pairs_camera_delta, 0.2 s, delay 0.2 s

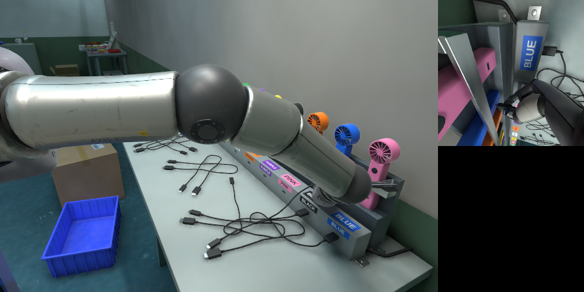R 265 83 648, 32 -39 87, -21 86 46, 0, tips 7 34 103, 13 47 106, 6 37 53, -9 36 47. Base. Camera 1269, 1 -90 -43

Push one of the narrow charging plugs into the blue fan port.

position x=+10 y=-6 z=+5 rotation rx=+1.9 ry=+0.1 rz=+0.4 thumb thumb_x=+8 thumb_y=+20 thumb_z=-9 index index_x=+5 index_y=-24 index_z=-11 middle middle_x=+0 middle_y=+0 middle_z=+0 ring ring_x=+0 ring_y=+0 ring_z=+0 | base forward=+0 left=+0 turn_left=+0.0
